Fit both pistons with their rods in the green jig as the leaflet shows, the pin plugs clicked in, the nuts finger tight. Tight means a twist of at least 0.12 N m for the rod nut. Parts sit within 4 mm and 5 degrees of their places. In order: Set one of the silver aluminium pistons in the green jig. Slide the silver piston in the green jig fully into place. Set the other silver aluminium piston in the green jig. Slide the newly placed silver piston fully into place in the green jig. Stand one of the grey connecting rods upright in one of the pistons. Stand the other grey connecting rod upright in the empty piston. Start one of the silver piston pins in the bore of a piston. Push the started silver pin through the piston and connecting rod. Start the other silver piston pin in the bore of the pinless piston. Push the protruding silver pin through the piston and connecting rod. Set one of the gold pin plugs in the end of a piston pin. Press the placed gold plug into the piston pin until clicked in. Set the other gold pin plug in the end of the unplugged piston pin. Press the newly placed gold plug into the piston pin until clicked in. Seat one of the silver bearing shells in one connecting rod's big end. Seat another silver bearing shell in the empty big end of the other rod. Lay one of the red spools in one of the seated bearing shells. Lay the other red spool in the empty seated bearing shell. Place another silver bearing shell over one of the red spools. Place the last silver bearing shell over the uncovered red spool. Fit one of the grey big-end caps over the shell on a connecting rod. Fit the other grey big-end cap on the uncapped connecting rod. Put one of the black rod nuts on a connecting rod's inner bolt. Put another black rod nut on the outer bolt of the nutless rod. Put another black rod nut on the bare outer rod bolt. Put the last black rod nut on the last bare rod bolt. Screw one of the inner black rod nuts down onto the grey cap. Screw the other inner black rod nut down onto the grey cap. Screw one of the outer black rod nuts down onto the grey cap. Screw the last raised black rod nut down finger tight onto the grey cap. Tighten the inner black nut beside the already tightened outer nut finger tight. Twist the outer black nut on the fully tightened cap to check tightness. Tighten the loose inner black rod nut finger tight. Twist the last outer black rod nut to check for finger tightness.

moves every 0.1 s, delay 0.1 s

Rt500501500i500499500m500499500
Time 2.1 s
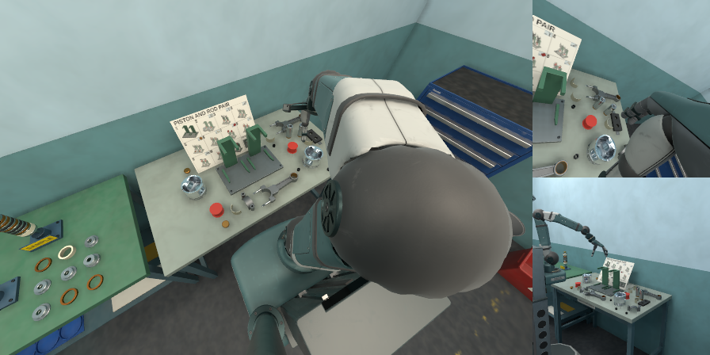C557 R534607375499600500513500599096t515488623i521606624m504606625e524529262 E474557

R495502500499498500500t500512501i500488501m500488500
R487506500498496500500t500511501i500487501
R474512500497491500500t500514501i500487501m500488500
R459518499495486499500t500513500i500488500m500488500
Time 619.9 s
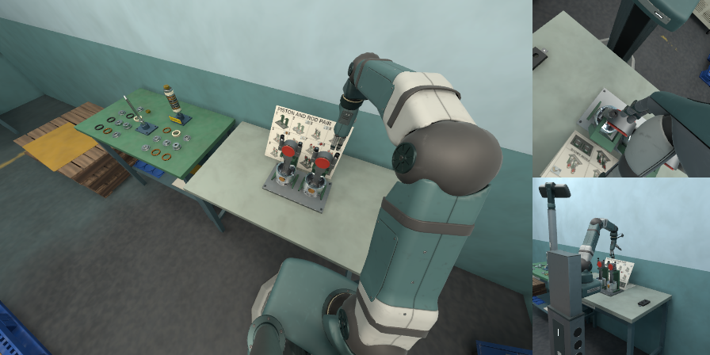C555 R574614380526580554466560428096t515488623i524606624m506607625e558542287 E526555

R503502498500491500500
R501501499500497500500
hold
hold
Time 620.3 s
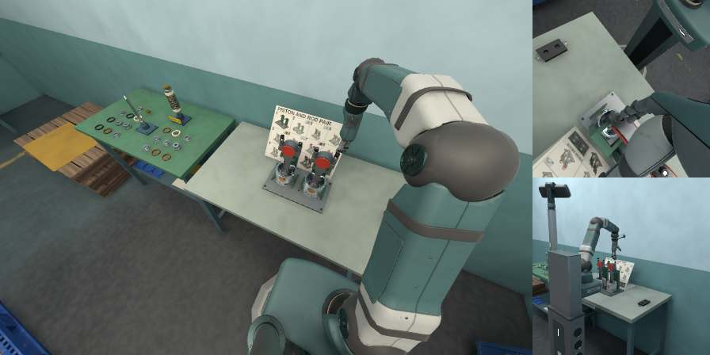C555 R575614380519580557475560424096t515488623i524606624m506607625e558542286 E526555

hold
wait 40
R501504502
R502508504
R502510503
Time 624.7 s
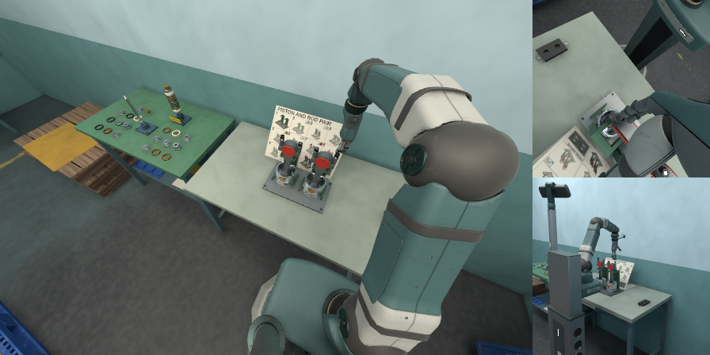C555 R575616381519580557475560424096t515488623i524606624m506607625e558542287 E526555

R501509501
R500509500
R501509499500504500500
R506507497500524500500
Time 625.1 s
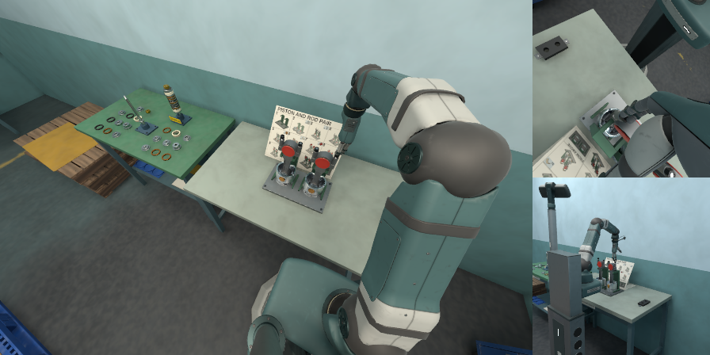C555 R576619381519580557475560424096t515488623i524605624m506605625e559543288 E526555

R511506494500546500500
R512506492500559500500
R511505489501562500500i500503499m500504500
R509505487501563499500m500505501
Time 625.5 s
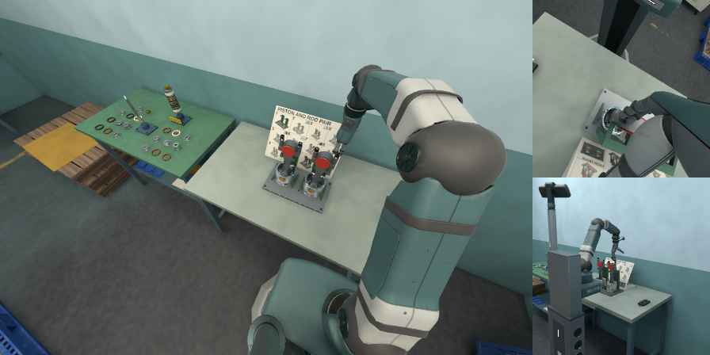C555 R580619377549580534435560453096t515488623i524603625m507603625e560544289 E526555

R506505485501563499500i499504499
R501505484501563500500i499505498m499506500
R497505484501563500500m499507500
R494505486500562500500m499509499
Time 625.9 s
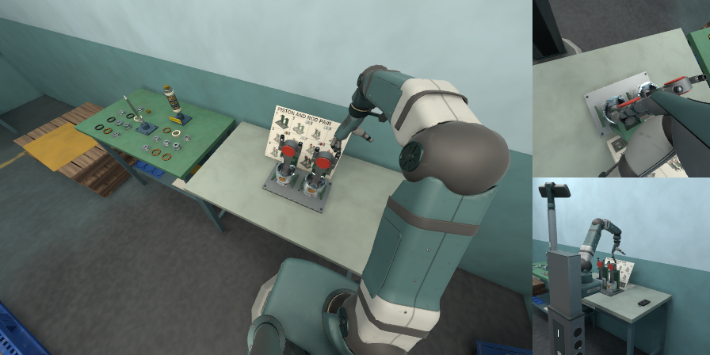C555 R582619368558580485423560520096t515488623i523604625m507603626e561543288 E526555

R492505487500562500500
R489505489500562500500i501502499m499510499
R487505491499561500500m499511499
R486505494499560501500
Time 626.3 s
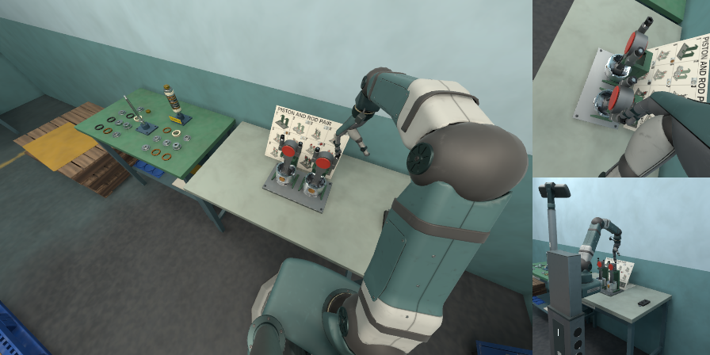C555 R576619362527581447464559572096t515488623i523603625m506603626e561541285 E526555

R485506497498560501500i500503499m499511498
R484505501498560501500m499512498
R484506504498560501500
R486506507498559501500m500511498
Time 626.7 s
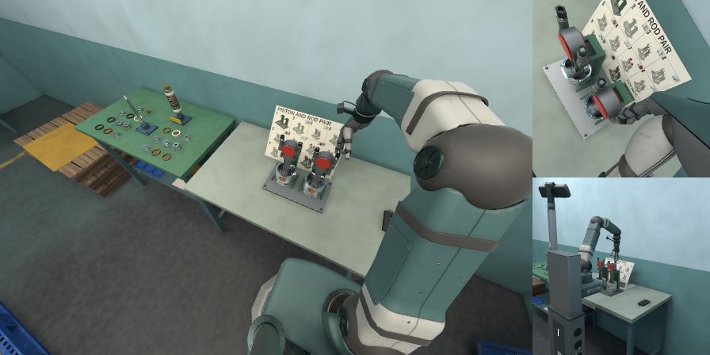C555 R568619362479581446529558576096t515488623i524604625m505605625e560539282 E526555

R488506509497559501500
R490506512497559501500m501511499
R492507514497559501500m501510499
R495507515498558501500m502509499
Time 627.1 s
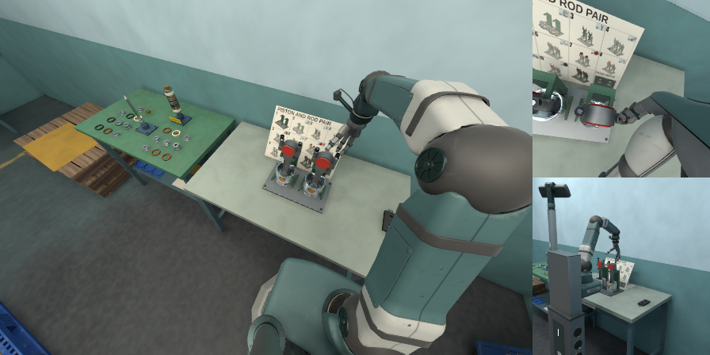C555 R563619368444580479574559530096t515488623i524604625m505607625e559539282 E526555

R497508516498558501500
R501508516498559501500
R504508516499559500500
R507508515500560500500
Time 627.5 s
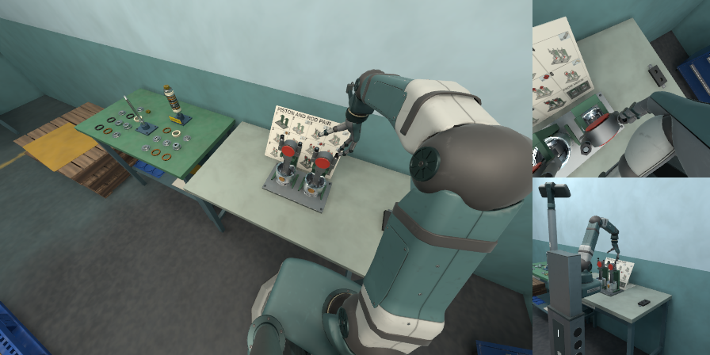C555 R563619376446580526572560466096t515488623i524604625m507607625e558540284 E526555

R510508513500560500500m501508500
R512508511500560500500
R513508509501557500500m500508500
R509507506502538500500
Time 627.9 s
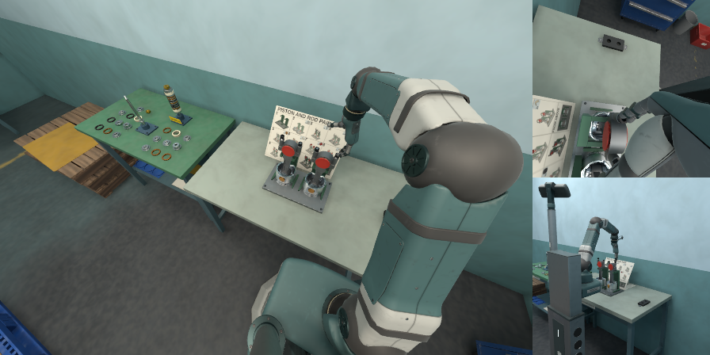C555 R569619381476581554531559426096t515488623i524604625m508607625e558541286 E526555

Rm499508499
R501507504502503500500
Rm498508499
hold
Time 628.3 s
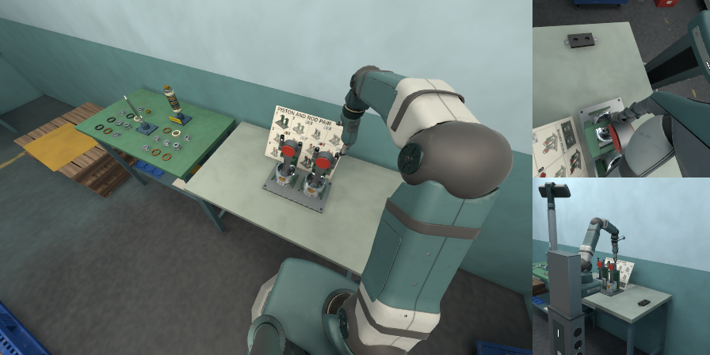C555 R572619382496581559506559419096t515488623i524604625m508607625e558543288 E526555

hold
hold
R500501503m498508499
R500496502502497500500
R495496500502477500500
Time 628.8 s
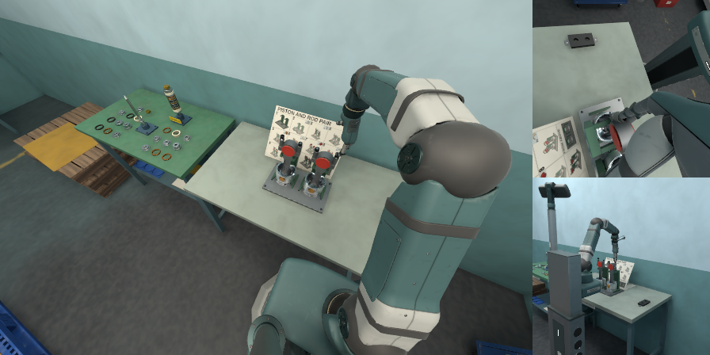C555 R572618382495581559507559419096t515488623i524604625m506611625e558542287 E526555

R489498496502455500500m499503499
R486499492501443500500m501500500
R486500490501441500500m501495501
R489500488500441500500m501493501
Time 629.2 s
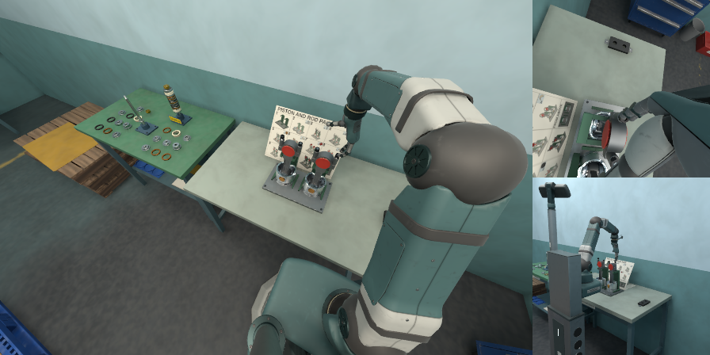C555 R565618378457580542557560444096t515488623i524604625m506612625e558540283 E526555

R492499486500442500500
R495500484500442500500
R498500484500442500500
R502500484500442500500
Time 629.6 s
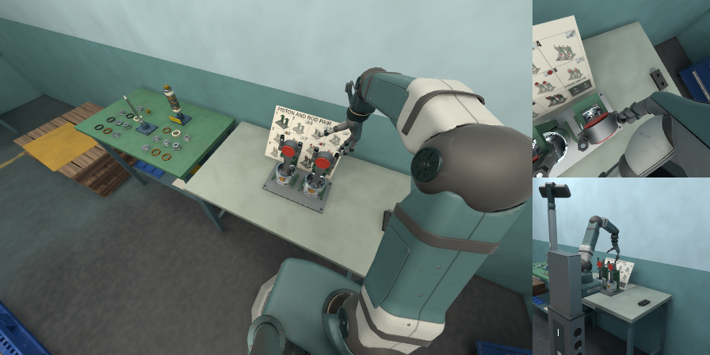C555 R562618371440580497580560503096t515488623i524604625m506607625e559539281 E526555

R504500485500442500500
R507500486500442500500
R510500487500442500500
R513500490500441500500
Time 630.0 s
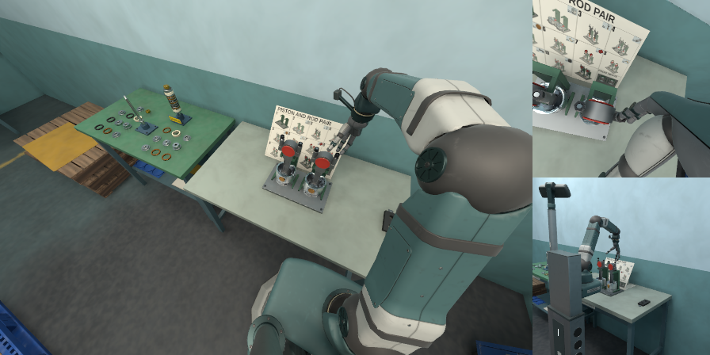C555 R566618363461580454552560561096t515488623i524604625m506607625e560539281 E526555

R515500493500441500500
R516500496500442500500
R516500499500441500500
R516500502500441500500
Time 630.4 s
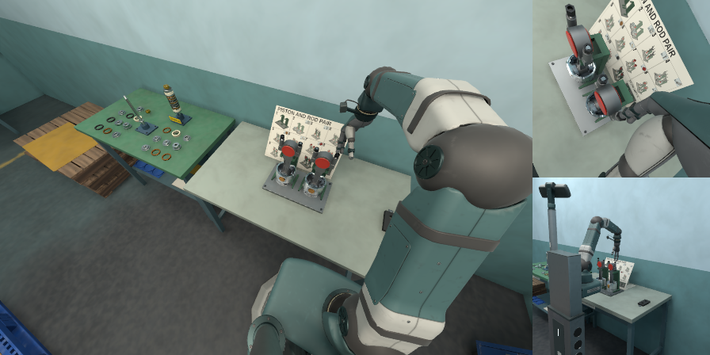C555 R574617361507580441491560580096t515488623i524604625m506607625e561540283 E526555

R516500505500440500500
R514500509500440500500
R512500512500439500500
R509501514500439500500
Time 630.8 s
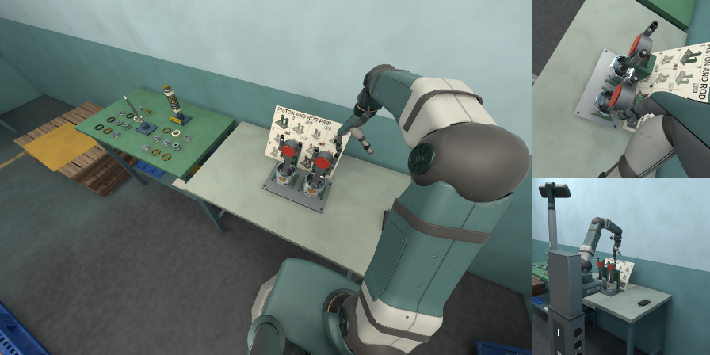C555 R581618365550580466434560546096t515488623i524604625m506607625e561542286 E526555

R506500516500439500500
R502500517500439500500
R499500517500439500500
R495500516500438500500
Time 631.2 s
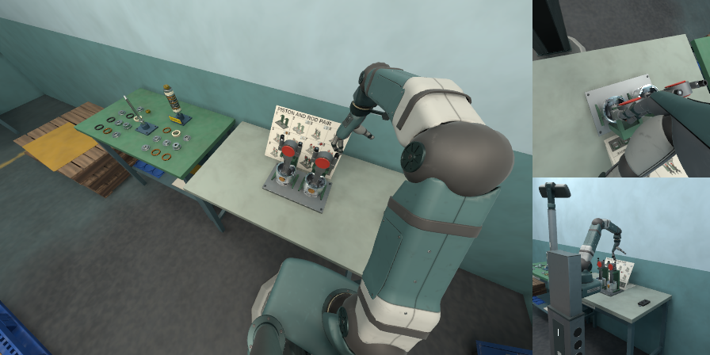C555 R583618374558580516423560480096t515488623i524604625m506607625e560543288 E526555

R492500514500438500500
R489502512500438500500
R487505510500442500500
R491508506500463500500
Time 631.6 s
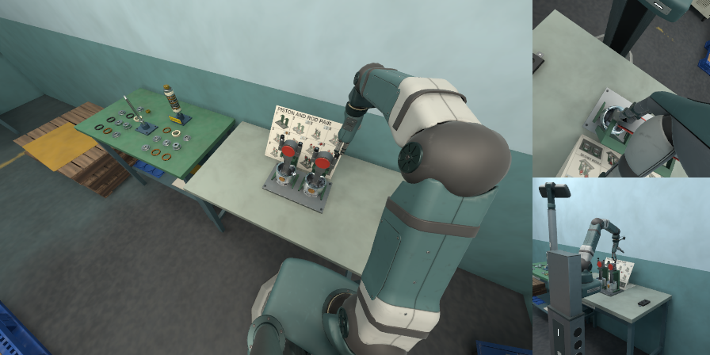C555 R577618380526580554465560428096t515488623i524604625m506607625e559543288 E526555

R497509501500489500500
R506508497500521500500
R512506495501546500500m500504500
R513505492501560500500m500507500
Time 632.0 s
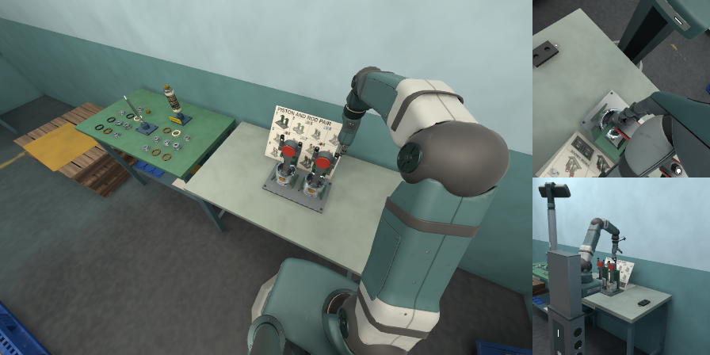C555 R579620379535580548453560435096t515488623i524604625m506601625e559543289 E526555

R511505488501563500500m500508500
R508505486501564500500m500510500
R506505484501564500500m500511499
R502505484500563500500m500512499
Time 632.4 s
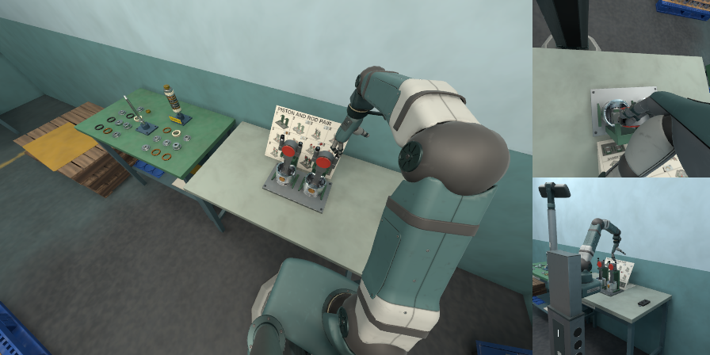C555 R583620372560580505420560494096t515488623i524604625m506601626e560543289 E526555

R499505483500563500500m501512499
R495506484500562500500m501512499
R492506485499562501500m501512499
R490506488499562501500m500513499
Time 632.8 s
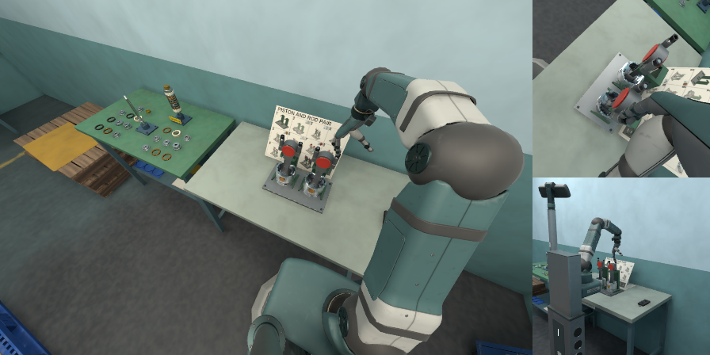C555 R580620365547580464438560551096t515488623i524604625m506603625e561542287 E526555

R488506491498562501500i500502499
R486506495498562501500m500513498
R485507498498561501500m499512498
R485507501498561501500m499512498
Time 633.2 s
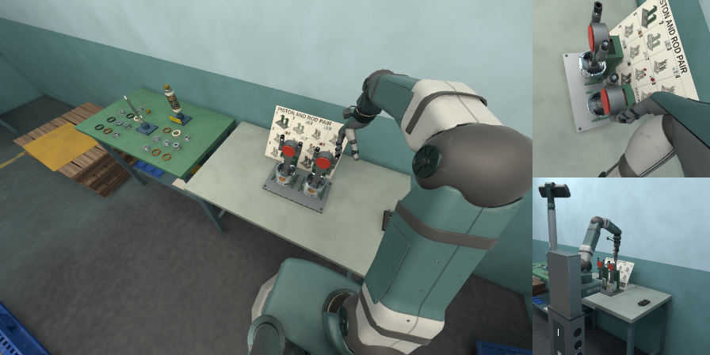C555 R572619361497581442505558581096t515488623i523602625m508605625e560540283 E526555

R485507503497560501500m498512498
R486507507497560501500
R488507510497559501500m498512498
R491507512497559501500
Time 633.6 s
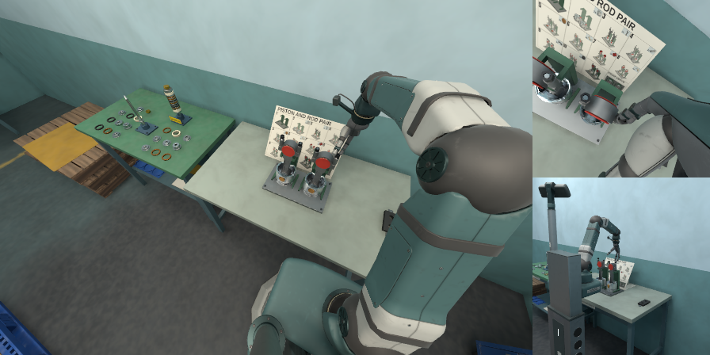C555 R565619365454581464562559553096t515488623i523602625m506606625e559539281 E526555

R493508513497560501500
R496508515497560501500
R498508515498560501500
R501508516498560501500
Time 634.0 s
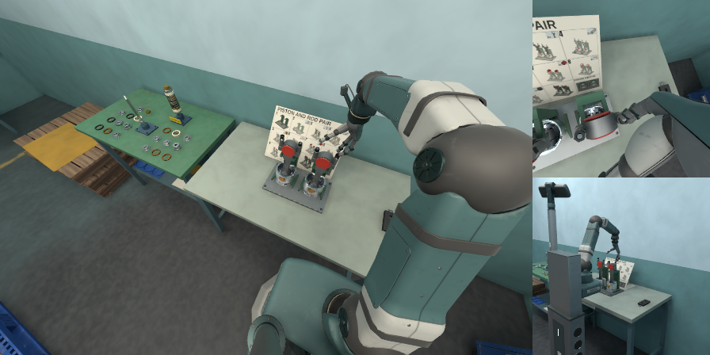C555 R563619373440580509579560491096t515488623i523602625m506607625e558539282 E526555

R504508515499560501500
R508509514499560500500
R510509512499561500500
R513509510500561500500
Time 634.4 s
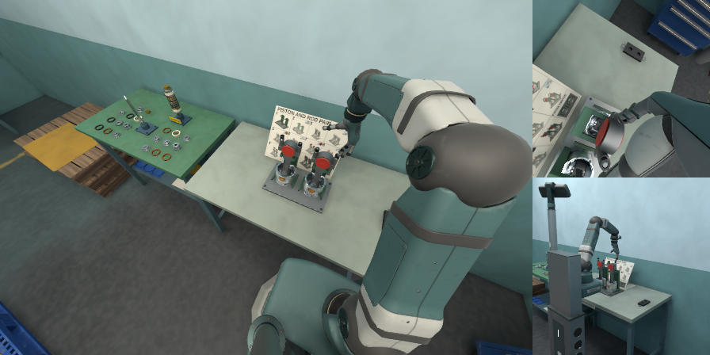C555 R567619379465580549546560434096t515488623i523602625m507607625e558541285 E526555

R513508508501558500500
R509508505501538500500
R503508504501517500500
hold
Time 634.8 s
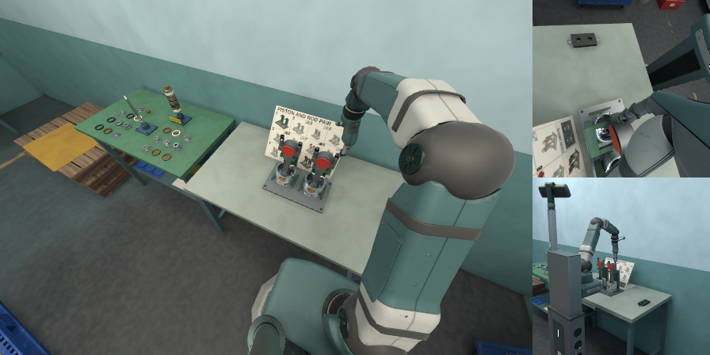C555 R572619381495581559506559419096t515488623i523602625m507607625e558542287 E526555

Rm498510499
R500507502
R500501503
R499496502503497500500m498511499
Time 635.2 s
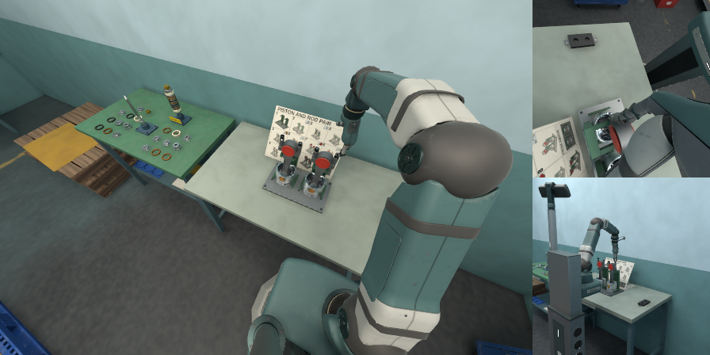C555 R572619381495581558506559419096t515488623i523602625m507608625e558542287 E526555

R494496500502478500500
R488498496502456500500m498506499
R486500493501444500500m500501499
R487500491501441500500m501493501
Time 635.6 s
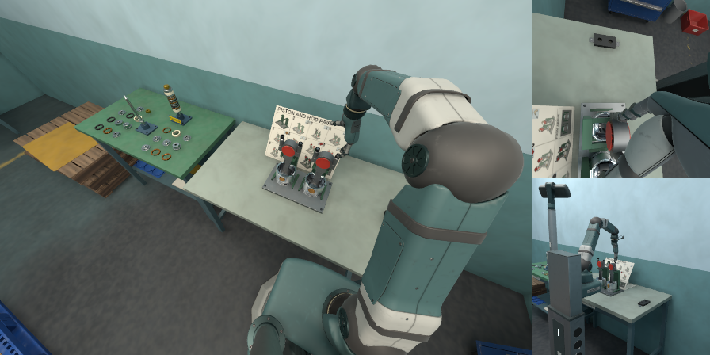C555 R567618380467580550544560433096t515488623i523602625m505616624e558541284 E526555

R490500488500441500500m502491501
R492500486500441500500m502492501
R495500485500442500500
R498500484500442500500
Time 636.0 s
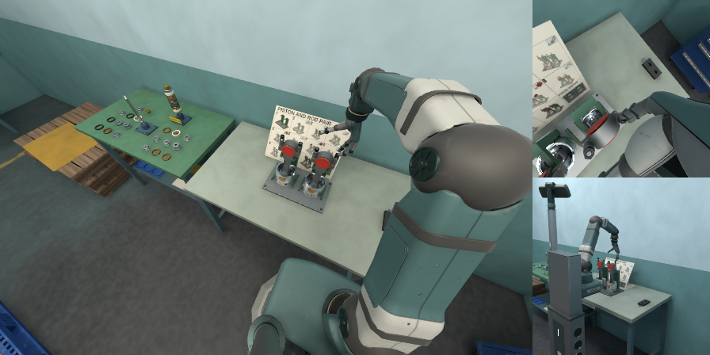C555 R562618373441580509579560487096t515488623i523602625m507607625e558539282 E526555

R502500484500442500500
R504500484500442500500
R507500486500442500500
R510500487500442500500
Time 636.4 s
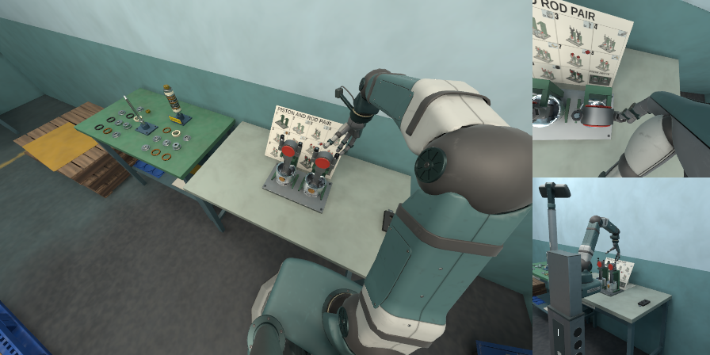C555 R564618364452580463563560549096t515488623i523602625m507607625e559539281 E526555

R513500490500442500500
R515500493500442500500
R516500496500441500500
R516500499500441500500
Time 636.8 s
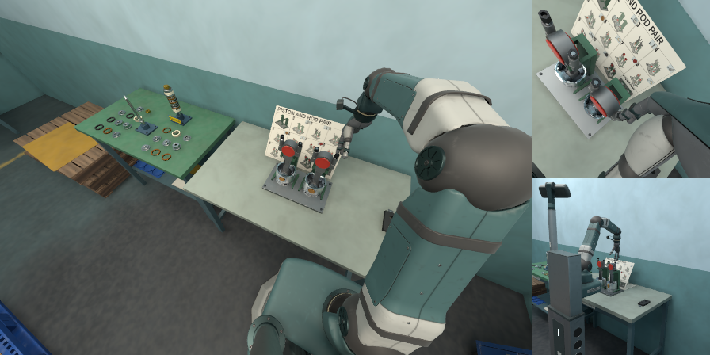C555 R572618360495580440507560580096t515488623i523602625m507607625e560540283 E526555

R516501502500440500500
R516500506500440500500
R514500509500440500500
R512500512500440500500
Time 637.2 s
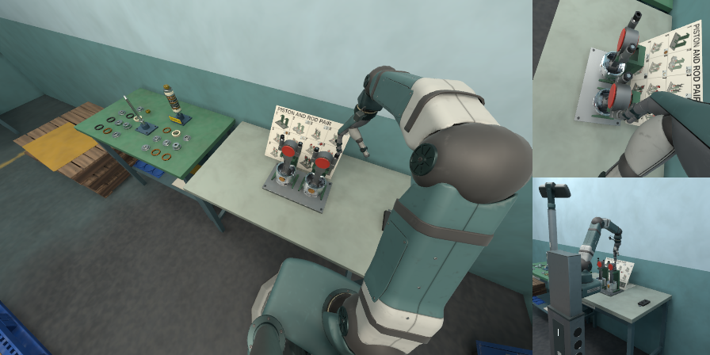C555 R580618363541580457445560558096t515488623i523602625m507607625e561542286 E526555

R509500514500439500500
R506500516500439500500
R502500516500439500500
R499500517500439500500
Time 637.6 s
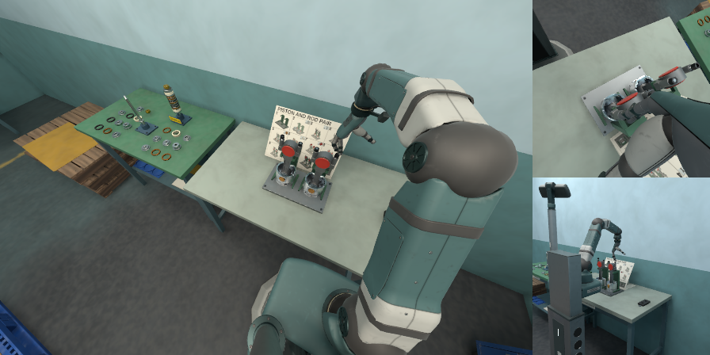C555 R583618371560580503420560497096t515488623i523602625m507607625e560543288 E526555

R495500516500438500500
R492501515500438500500
R488502512500438500500
R487504510500443500500
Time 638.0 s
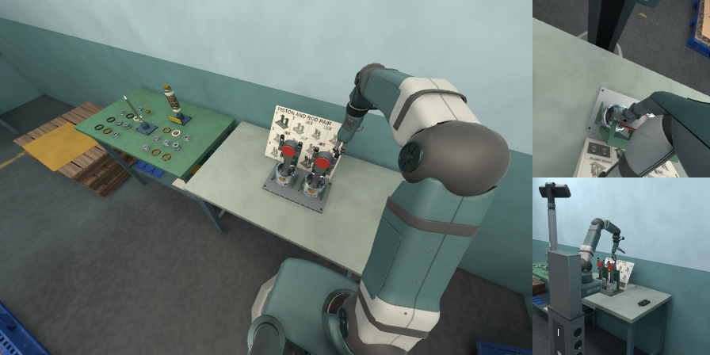C555 R579618379537580548451560437096t515488623i523602625m507607625e559543288 E526555

R491507506500463500500
R498509501500489500500
R506508497500521500500
R512506494501546500500m499504500
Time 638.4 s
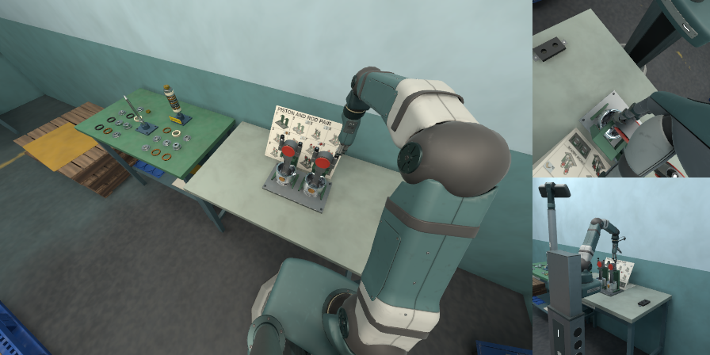C555 R577620380526580554466560427096t515488623i523602625m507601625e559543288 E526555

R513505491501560500500m499507500
R511505488501563500500m499509500
R508505486500563500500m499510500
R506505485500563500500m500511500
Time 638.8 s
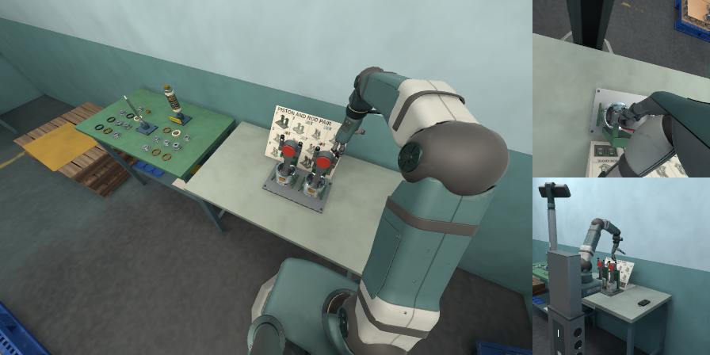C555 R582620374558580518424560477096t515488623i523602625m506601626e560544289 E526555

R502505484500563500500m500511499
R499506483500563500500m501512499
R496506484500563500500m501512499
R493507485499563500500m501512499
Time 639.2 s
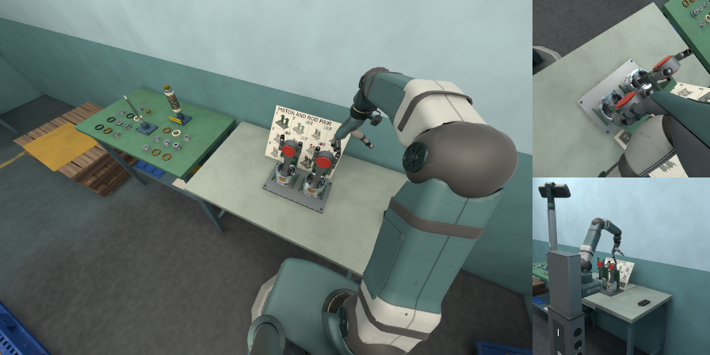C555 R581620366551580469433560544096t515488623i523602625m506604625e561542287 E526555

R490507488499562501500
R487507490498561501500m501511498
R486507494498561501500m500511498
R485507497498561501500
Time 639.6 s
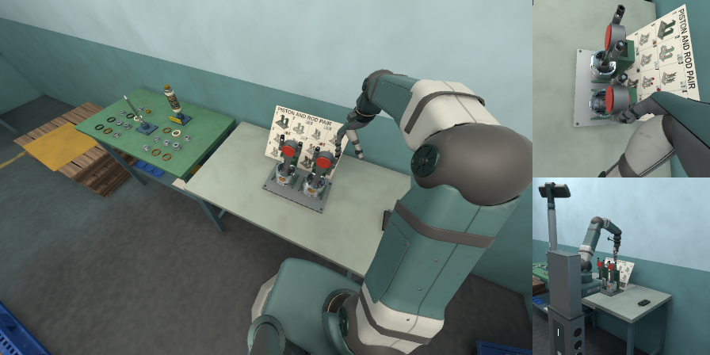C555 R574620361510581443488558580096t515488623i523602625m508606625e561540284 E526555

R485507501497561501500
R485507503497561501500
R487507507497560501500m498511499
R488507509497560501500
